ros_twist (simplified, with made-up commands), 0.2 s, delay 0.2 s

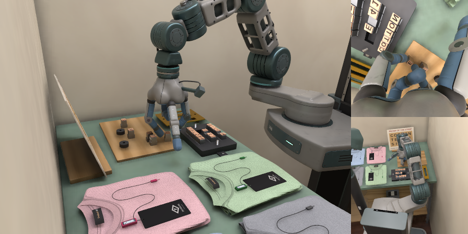R 541 42 39, 0 0 -100, 100 4 0, 21, tips 0 -20 158, 126 0 136, 0 20 157, 23 0 98. Base. Camera 650 702 353, -18 -91 -37, -98 19 2

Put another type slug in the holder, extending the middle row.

twist: {linear: {x: 0.000, y: 0.000, z: 0.000}, angular: {x: 0.00, y: 0.00, z: 0.00}}
gripper: {position: 0.012}
thumb: {thumb_x: 0.000, thumb_y: 0.025, thumb_z: 0.000}
index: {index_x: 0.000, index_y: 0.000, index_z: 0.000}
middle: {middle_x: 0.000, middle_y: -0.021, middle_z: 0.000}
ring: {ring_x: 0.000, ring_y: 0.000, ring_z: 0.000}
cmd_vel: {linear: {x: 0.000, y: 0.000}, angular: {z: 0.00}}
